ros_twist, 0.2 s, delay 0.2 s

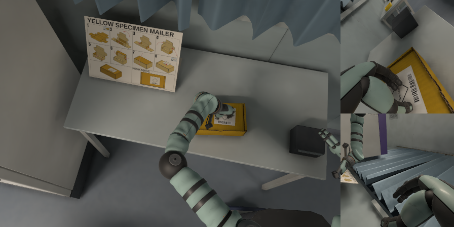R 462 -110 992, 79 54 -30, 0 48 88, 40, tips 12 13 104, 18 65 105, 3 66 105. L 550 251 886, 0 0 -100, -27 96 0, 33, tips 12 -16 105, 18 -62 105, 4 -62 105. Base. Camera 110 453 2070, 35 2 -94, 6 -100 0

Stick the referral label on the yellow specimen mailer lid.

right_twist: {linear: {x: -0.002, y: 0.001, z: 0.001}, angular: {x: 0.00, y: 0.00, z: 0.00}}
right_gripper: {position: 0.040}
right_thumb: {thumb_x: 0.000, thumb_y: 0.000, thumb_z: 0.000}
right_index: {index_x: 0.000, index_y: 0.000, index_z: 0.000}
right_middle: {middle_x: 0.000, middle_y: 0.000, middle_z: 0.000}
left_twist: {linear: {x: -0.065, y: -0.003, z: -0.010}, angular: {x: 0.00, y: 0.00, z: 0.00}}
left_gripper: {position: 0.033}
left_thumb: {thumb_x: 0.000, thumb_y: 0.000, thumb_z: 0.000}
left_index: {index_x: 0.000, index_y: 0.000, index_z: 0.000}
left_middle: {middle_x: 0.000, middle_y: 0.000, middle_z: 0.000}
cmd_vel: {linear: {x: 0.000, y: 0.000}, angular: {z: 0.00}}
